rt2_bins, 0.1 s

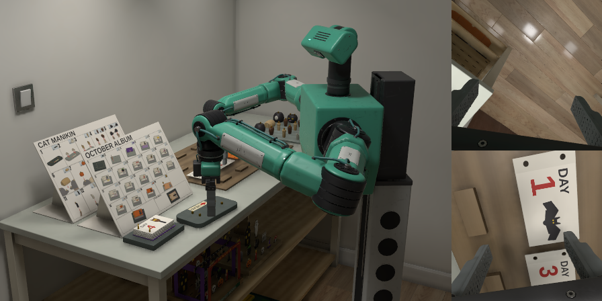R 444 -438 72, 1 1 -100, 85 -52 0, 85. L 457 406 252, 0 0 -100, 0 100 0, 110. Base. Camera 453 1839 876, -2 -95 -32, -100 2 0

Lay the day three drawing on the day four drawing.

0 128 116 127 128 128 128 57 128 128 128 128 128 128 0 128 128 128
